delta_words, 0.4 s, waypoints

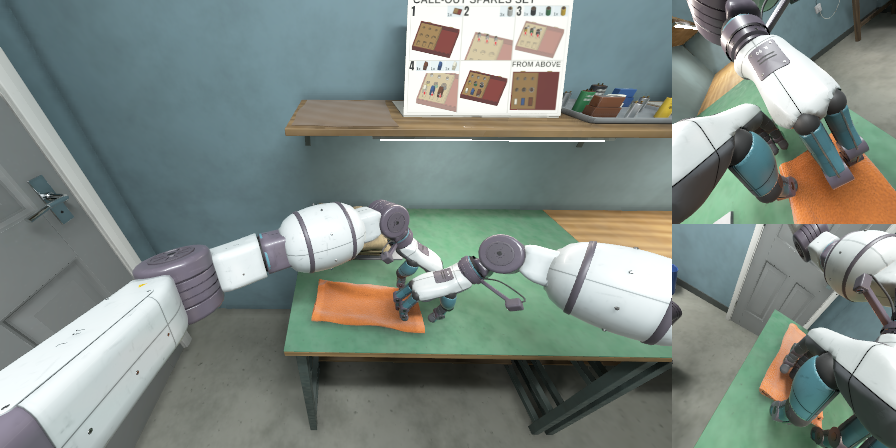R 216 583 381, -10 99 2, -99 -10 10, 52, tips 22 22 153, 30 94 155, 6 94 155. L 229 583 466, -3 100 1, -99 -3 10, 51, tips 21 -22 153, 30 -94 155, 6 -94 154. Base. Head 0 37. Camera 1403, 0 60 80, 100 0 0

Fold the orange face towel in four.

R left 1 down 16 near 1 close 3t500501500i500499500m500499500 L left 1 down 17 near 1 tipaway 0 close 4t500499500i500501500m500501500 B500500500
